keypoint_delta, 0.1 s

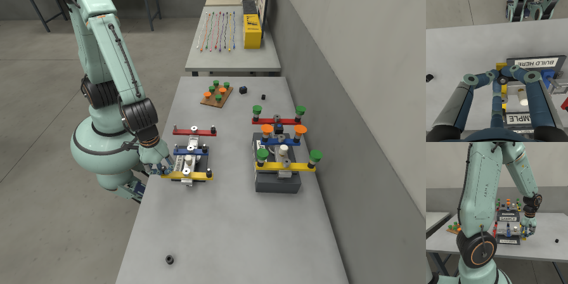R -201 612 447, 1 100 0, 61 -1 79, 12, tips 0 -4 146, 15 9 146, -16 10 146. Base. Camera 723, -2 73 69, 100 3 0

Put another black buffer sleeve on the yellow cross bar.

R501505499506500510492500491t500501499i495499498m505498498 B500500500
